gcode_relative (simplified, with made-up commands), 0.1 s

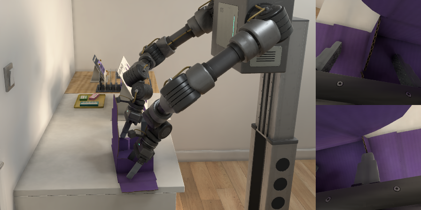R 517 -127 75, 40 4 -92, 0 -100 -4, 0. L 519 85 18, 58 0 -82, 0 -100 0, 96. Base. Camera 680 1500 745, -18 -93 -31, -98 18 1

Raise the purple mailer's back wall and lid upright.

T2 G91 G1 X0.0 Y0.1 Z6.0 A0.0 B0.0 C-0.5 S55.6
